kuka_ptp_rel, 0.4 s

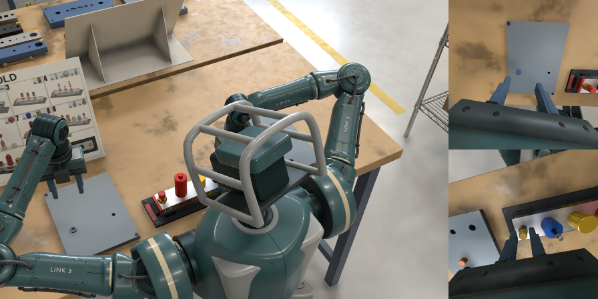R joints 126 42 -106 127 -63 82 79, 324 -133 68, 0 0 -100, 0 100 0, 24. L joints 122 66 -93 110 111 -110 35, 378 314 146, 1 0 -100, -19 -98 0, 50. Torso joints 255. Base. Camera -505 400 1138, 60 -36 -72, -48 -87 3

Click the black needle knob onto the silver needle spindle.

R: PTP_REL {A1 0.44, A2 0.06, A3 0.43, A4 -0.38, A5 0.67, A6 0.65, A7 -0.31}
R: GRIP(29.8)
